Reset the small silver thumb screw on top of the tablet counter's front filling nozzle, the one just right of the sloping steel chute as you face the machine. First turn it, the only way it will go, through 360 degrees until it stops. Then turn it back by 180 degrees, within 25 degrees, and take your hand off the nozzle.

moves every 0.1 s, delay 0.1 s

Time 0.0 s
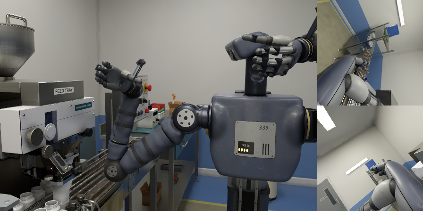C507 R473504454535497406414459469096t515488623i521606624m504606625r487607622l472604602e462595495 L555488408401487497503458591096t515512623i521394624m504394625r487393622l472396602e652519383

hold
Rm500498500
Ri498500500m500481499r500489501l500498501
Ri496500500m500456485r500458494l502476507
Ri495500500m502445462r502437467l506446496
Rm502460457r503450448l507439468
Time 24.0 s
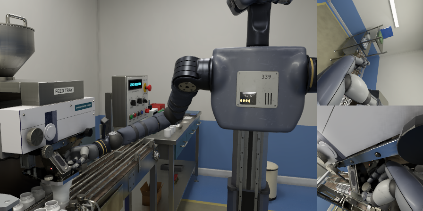C507 R426582469486527405401502515014t516526625i515565625m507544563r490542556l478542551e518552557 L555448408401487497503458591096t515512623i521394624m504394625r487393622l472396602e653479383

R507500498500538500500t500499499m500499502r500500502l500500501e510520488
R506502497500536499500t499507499i500497500m499499512r500499510l501498508
R505501497500525499500t499505500i500497500 L500500499
R502500498500512500500i500497500
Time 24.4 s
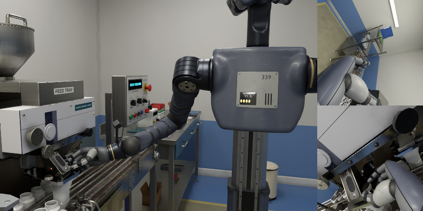C507 R428582469439527425423502563011t515529624i515565625m506543572r490540564l479540558e523560552 L555448407401487497503458591096t515512623i521394624m504394625r487393622l472396602e652479383

R499500499501502500500t500504499i500495499m500501502
R496501500500493500500t501510497i502487496m500500497r500500498l500500498
R493501501500478500500t502518494i503479493r500500497
R491500501500466500500t502519493i503480493m500500497l501500497
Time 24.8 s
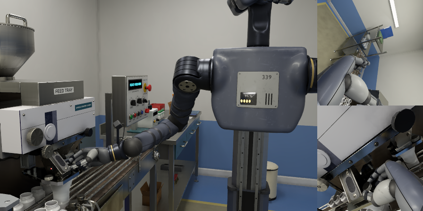C507 R427582469448527419416502554009t515529624i515563625m506543572r490541564l479539558e521556555 L555448408401487498503458591096t515512623i521394624m504394625r487393622l472396602e653479383

R492499500500463500500t502521493m500500497r500500497l501501498 L499500500
R492500499500465500500t502522493m500500497r500500497l501501498
R493501499500468500500m500500497l500500498e494514489
R495501499500475500500t502521493i503483494m500500497r500500497l500500498e490515487
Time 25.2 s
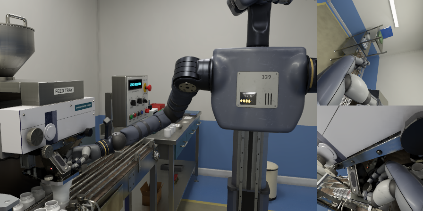C507 R426582469494527404400502507009t515529624i515562625m506543568r490541561l479540555e517552557 L555448408401487497503458591096t515512623i521394624m504394625r487393622l472396602e653479383

R496500499500482500500t501515495i502488496r500500498e488510490
R498500500t500504499i500496499m500500501r500500501l500500501e493504496
R500500501501501500500t500499500i500501500m500500502e503502499
R503501500501514500500t500498500i500502500e514497505
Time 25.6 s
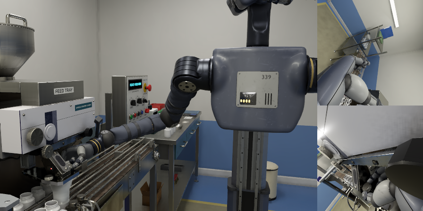C507 R426582469508528404400502492011t516527624i515563625m506543568r491540561l479540555e515555555 L555448408401487497503458591096t515512623i521394624m504394625r487393622l472396602e653479383

R505500499500525500500i500502500
R507498499499530501500e504478516
R507498499499532501500e500489508
R506500499500536500500e511519489
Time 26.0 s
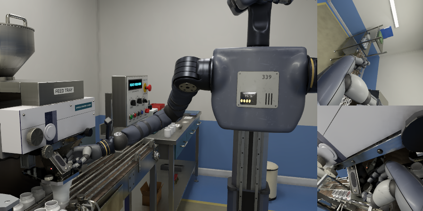C507 R427581469469527409405501532014t516526624i515566625m506544569r491541561l479540555e518549559 L555448408401487497503458591096t515512623i521394624m504394625r487393622l472396602e653479383

R506502498500536499500t500505500i500502500m500500506r499500505l500499504e520540473
R505501497500526499500t499505500e516536472
R502500497501515500500t499505500r500500504
R499500499501504500500t499500500
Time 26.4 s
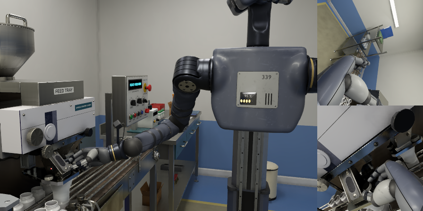C507 R428582469439527426423502564011t515529624i515568625m507543574r490540566l479539559e523560552 L555448407401487497503458591096t515512623i521394624m504394625r487393622l472396602e652479383

R496501500500495500500t501505498i501495499m500500499r500500499
R492501501499481500500t501512496i501487497m500500497r500500497l500500498
R491501501500468500500t502520493i502481494l501500497
R491500502500463501500m500500497r500500497
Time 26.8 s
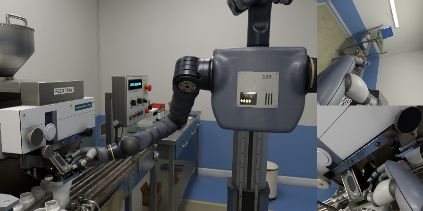C507 R427582468451527417414502551009t515530624i515564624m507543572r490540564l478539558e522558554 L555448408401487498503458591096t515512623i521394624m504394625r487393622l472396602e653479383

R492500502500464500500t502521493m500500497r500500497l501501497
R493501501500467499500m500500497r500500497
R494501500501473499500m500500497r500500497l500500498e487511490
R495501501500480500500m500500497r500500497l500500498e487510490
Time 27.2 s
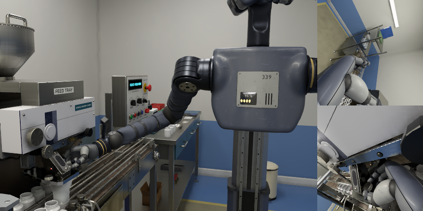C507 R426582468501527404400502499008t515530624i515563624m507544568r490540560l479540554e515553557 L555448408401487497503458591096t515512623i521394624m504394625r487393622l472396602e653479383

R497501501500489500500e490505494
Rm500500497r500501498l500501498
hold
hold
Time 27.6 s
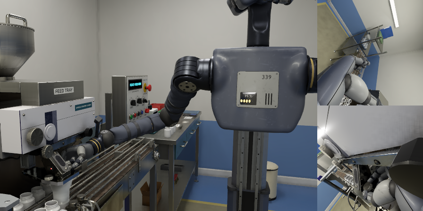C507 R426582468510527404401502490009t515530624i515563624m507544565r490541558l479540552e513554555 L555448408401487497503458591096t515512623i521394624m504394625r487393622l472396602e653479383

R499500501500502500500m500501498r499501499l500501499
R500501501500506500500
R501501500500516500500
R503501499500525500500i503485496r500501499
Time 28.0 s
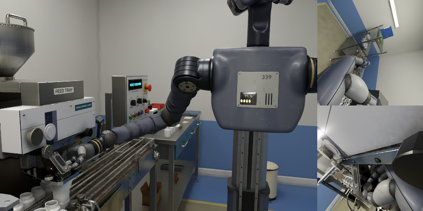C507 R426582468504527404400502496009t515530624i515563624m507545563r490542557l478541551e514554556 L555448408401487497503458591096t515512623i521394624m504394625r487393622l472396602e653479383

R504500498500530500500e503482513
R504499498500533501500e502496503
R504500497500536500500e515524485
R504501497500533499500e521539473
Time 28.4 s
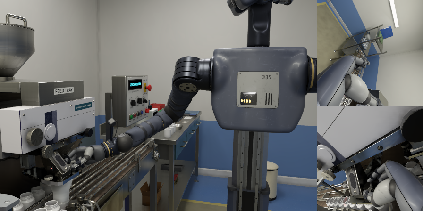C507 R427582468456527414411501546009t515531624i516563625m507545563r490542556l478542551e520554557 L555448408401487497503458591096t515512623i521394624m504394625r487393622l472396602e653479383

R503501497500525499500e513533474
R501501499500515500500t501510497i501492497e503518485
R500501501500505500500t500499500i500499499
R497501503500491500500t500497500i500500499
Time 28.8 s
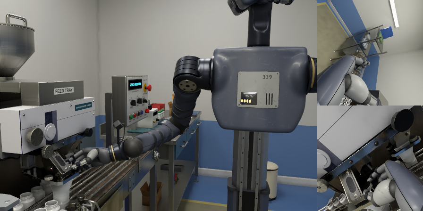C507 R428582468437527427424502566009t515531623i517565625m507545563r490542556l478542551e523562550 L555448407401487497503458591096t515512623i521394624m504394625r487393622l472396602e653479383

R494500504500475501500t500497500i500501500e481460530
R492499504500465501500e474452532
R493499503500465500500i500500501e486473516
R494501502500470499500i500499500
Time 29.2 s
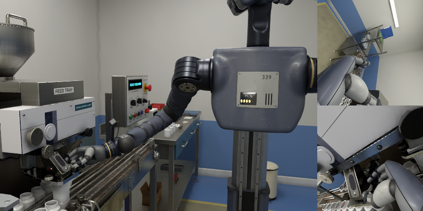C507 R426581469467527409406501534014t515526624i516566625m507545563r490542556l478542551e517550559 L555448408401487498503458591096t515512623i521394624m504394625r487393622l472396602e653479383

R495502502501474498500
R497502502501476499500t500500501i499498500m499499511r500498510l501497509
R497500501500481500500t500499500i499498500
R497500501500488500500i499497500
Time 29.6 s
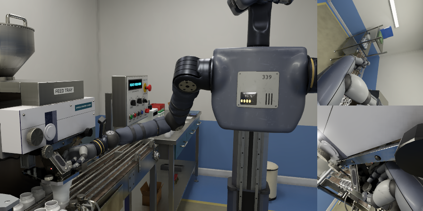C507 R426582469506527404400502495013t515526624i516565625m506543571r490540564l479539558e518560552 L555448407401487497503458591096t515512623i521394624m504394625r487393622l472396602e653479383

R499500500500496500500t500505499i500497499r500500502l500500501
R501499499500503500500t501513497i501490497m500500499r500500498l500501498
R503500498500511500500t502521494i503484494m500500497r500500497l501500497
R504500498500517500500t502521494i503482494r500500497l501500497
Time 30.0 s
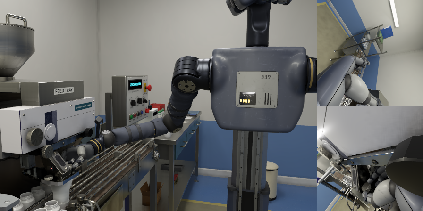C507 R426582469503528404400502498010t515528624i516562625m506543572r490540564l479539558e519559552 L555448408401487498503458591096t515512623i521394624m504394625r487393622l472396602e653479383

R503499497500520501500m500500497r500500497l501501497
R503498496500520501500i502482493m500500497r500500497l501500497e477455528
R504498495499523501500m500500497r500500497l500500498e467457521
R504499496499528500500m500500497r500500497l500500498e481485505
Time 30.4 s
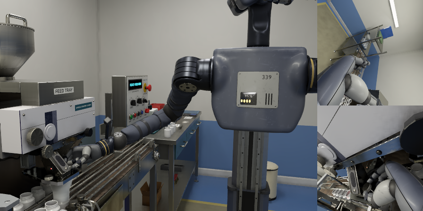C507 R426582469478528406403501523009t514529624i515561625m506544569r490540561l479539555e517549559 L555448408401487498503458591096t515512623i521394624m504394625r487393622l472396602e652479383

R505500495500530500500e504522487
R504500495501528500500t504521494i503484494m500500497r500501497l500501498e519543476
R503500495500523500500e520543473
R502500496500514499500t502510497i502491497m500500499r500500499e512527480
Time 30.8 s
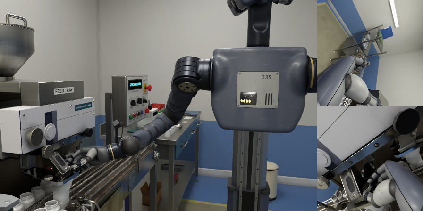C507 R427582469440527424422502562009t514530624i516562625m506544565r490541557l479540552e519557554 L556448408401487497503458591096t515512623i521394624m504394625r487393622l472396602e653479383

R500500498t500499500i500499500m500500502r500499501l500499501e504509492
R497500500500491501500t500497500i499500500e495487510
R494499502499473501500t500497500i500501499r500500501e481458529
R493498503499463501500t500498500i500500499e477451529
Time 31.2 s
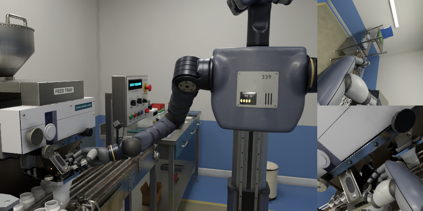C507 R427582469450527417414501552013t514526624i515564625m506544567r490540558l478539553e517552558 L555448407401487497503458591096t515512623i521394624m504394625r487393622l472396602e653479383

R495500502500468500500e490474514
R496501502501477499500
R496501501501482499500
R497502501501483499500
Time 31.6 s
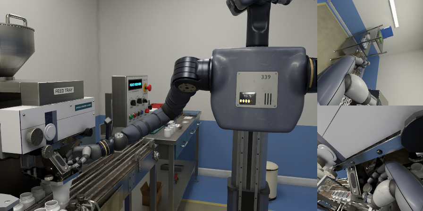C507 R426581469485527405401502516015t514524624i516564624m506544567r490540559l478539553e519553557 L555448408401487497503458591096t515512623i521394624m504394625r487393622l472396602e653479383

R499502501501483499500
R498500500500485500500t500501500
R498500500500491500500i500501501m500500501r500500501l501500501e490500498 L498500501
Re491491507
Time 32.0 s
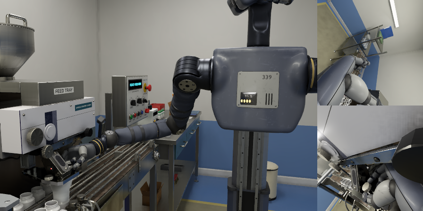C507 R425582469504527404400502497014t514525624i516564624m506544567r490540559l478539553e521562550 L555448407401487498503458591096t515512623i521394624m504394625r487393622l472396602e653479383

R501500500500499500500t501505500i500499501m500500507r500500507l500500506e492489509
R501499500500496501500i500497500m500500507l500500506e492495503
R500499499500495500500t501501500i500496500
R499500499500499500500t501501500i500498499
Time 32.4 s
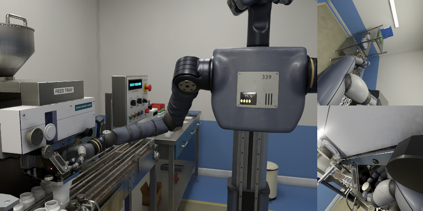C507 R426582469509528404400502491011t515528624i515565626m506543574r490540565l479539559e516559552 L555448407401487497503458591096t515512623i521394624m504394625r487393622l472396602e653479383

R500500499500505500500t501509498i501490497m500500499r500500499l500500499e503495505
R503500498500515500500t501518495i502484495m500500497r500500497l501500497e509488511
R505500498500522500500t502523493i503482494
R505499497499525501500m500500497r500500497l501501497e490466522
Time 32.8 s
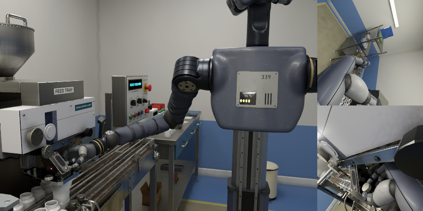C507 R426582469491528404401502510009t514529624i515562625m506544572r491540563l479539557e519554556 L555448408401487498503458591096t515512623i521394624m504394625r487393622l472396602e653479383

R505499495499527501500i503481493m500500497r500500497e481470517
R504499495499530500500m500500497l500500498e492497501
R504501495500532499500m500500497r500500497l500500498e512530482
R504501495501528500500e523545471
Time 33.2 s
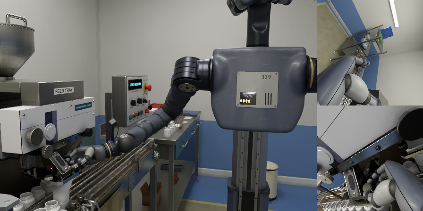C507 R427582469457527414411502545009t513529624i515561625m506544569r491540561l479540555e515548560 L555448408401487497503458591096t515512623i521394624m504394625r487393622l472396602e653479383

R503501495501522500500t503518495i502485495m500500498l500500498e519540471
R501501497500512499500t501507498i501493498m500500499r499500500l501500500e510522482
R500501499500502500500t500499500i500499500m500500501r500500501l500500501
R496501501500485501500t500497500i500500499
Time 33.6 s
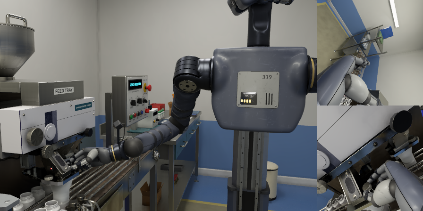C507 R427582469437528427425502566009t514530624i515563625m507544567r490540559l479540553e523562550 L555448407401487497503458591096t515512623i521394624m504394625r487393622l472396602e653479383

R493500503500470501500t500496500i500502499e476453534
R493499503500464500500e474454529
R494499501500468499500i500501500e492484509
R495501501500473499500e512520489
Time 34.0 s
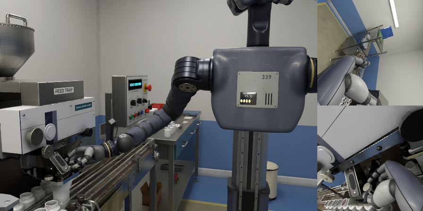C507 R426581469475527407403501526015t513525624i515565625m507544568r491540560l479540554e516548560 L555448408401487497503458591096t515512623i521394624m504394625r487393622l472396602e653479383

R496501501501476499500e514536477
R497501501501477499500t502500501i500498501m500500506r499500506l500499505e502530477
R498501500500482500500i500497501
R498500500499488500500i500496500
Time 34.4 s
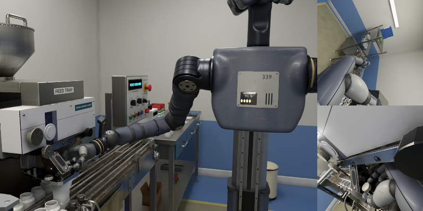C507 R426582469506528404400502495015t515524625i515564626m507543572r490540564l478539558e518560551 L555448407401487497503458591096t515512623i521394624m504394625r487393622l472396602e653479383

R499500500500494500500i500494500
Rt500507498i501494498
Rt501514497i502488496m500500498r500501498l501501498
Rt501521494i503481492m500500497r500500497
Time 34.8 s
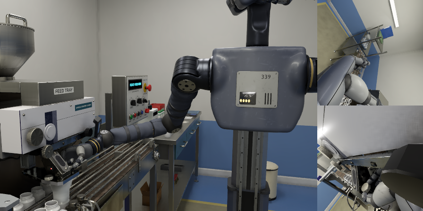C507 R425582469511527404401502489012t515526624i515561626m507544574r490540566l478539559e516560551 L555448408401487498503458591096t515512623i521394624m504394625r487393622l472396602e653479383

R501499500t502521494i504479492m500500497l501501497
Rt502521494i504478492m500500497r500500497
R501500500500501500500t502520494i504478491m500500497r500500497l501500498
R502499499500504500500m500500497l500500498
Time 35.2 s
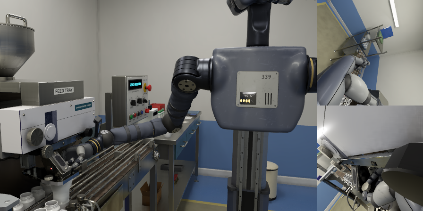C507 R425582469510528404401502490010t515528624i517561626m507544569r490540561l479540556e517560551 L555448408401487498503458591096t515512623i521394624m504394625r487393622l472396602e653479383

R503500498500508500500m500500497r500500497l500500498
R503500498500514500500
R504499498500518501500i502479492m500500497r500501497l500501498
R504498496500519501500
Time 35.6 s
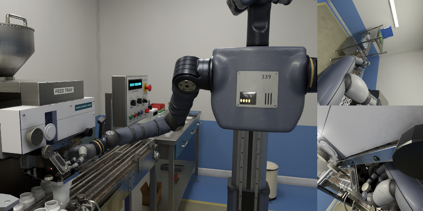C507 R426582469496528404400502505010t515528624i516561625m507544567r490540559l479540554e520558553 L555448408401487497503458591096t515512623i521394624m504394625r487393622l472396602e653479383

R504498495499520501500t503521494m500500497l500501498e468451528
R504499496499524501500e469465515
R505500496500529500500i504478491m500501498r500501499l500501499e489500497
R505500495501530500500e512533482
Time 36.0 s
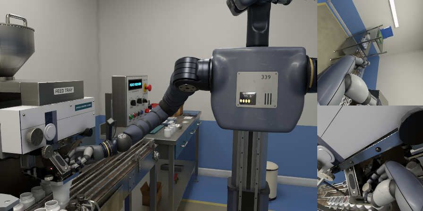C507 R426582469460527412409502542010t514528624i515560625m507544563r490541557l478541551e512545561 L555448408401487497503459591096t515512623i521394624m504394625r487393622l472396602e653479383

R504500495501526500500e521545474
R503500495500520499500t503517495i503483494r500501499e517538475
R502500497500511499500t501506499i501493498r500501500
R501500498500502500500t500499500i500500499r500499500
